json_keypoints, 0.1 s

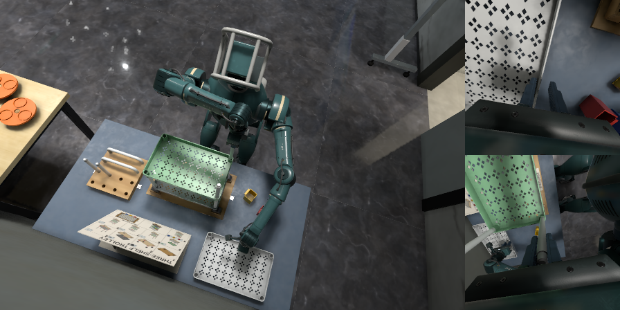R 309 71 1090, 0 2 -100, -100 0 0, 16. L 624 256 708, 0 -1 -100, -100 1 0, 26. Base. Camera 763 111 1949, -42 -3 -91, -30 95 10
{"right": {"points": [309.7, 69.6, 1210.2, 327.3, 71.4, 1090.1, 291.4, 71.4, 1090.3]}, "left": {"points": [623.9, 256.3, 827.7, 601.0, 255.7, 707.8, 646.5, 255.3, 707.7]}, "base": [0.0, 0.0, 0.000]}

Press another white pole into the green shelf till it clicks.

{"right": {"points": [310.0, 69.6, 1204.2, 319.5, 71.5, 1084.2, 299.5, 71.5, 1084.2]}}
